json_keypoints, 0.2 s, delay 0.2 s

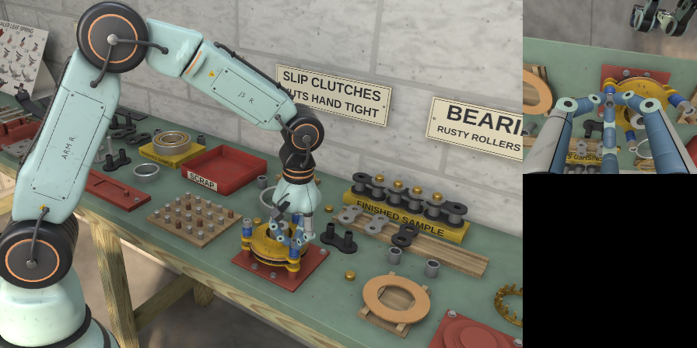R 336 -287 111, 0 0 -100, 39 92 0, 11, tips 0 -14 146, 12 7 146, -12 6 146. Base. Camera -337 -685 707, 71 51 -49, 59 -81 0
{"arm": {"points": [336.0, -286.9, 231.2, 329.6, -301.2, 111.2, 341.8, -272.4, 111.1], "thumb": [0.0, -14.0, 146.1], "index": [11.5, 6.6, 146.0], "middle": [-12.1, 6.5, 146.2]}, "base": [0.0, 0.0, 0.000]}

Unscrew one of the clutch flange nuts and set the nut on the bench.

{"arm": {"points": [335.3, -286.1, 232.2, 339.9, -294.8, 112.2, 329.9, -277.5, 112.3], "thumb": [0.0, -2.2, 140.2], "index": [-3.5, -3.6, 137.2], "middle": [5.7, 0.1, 136.2]}}
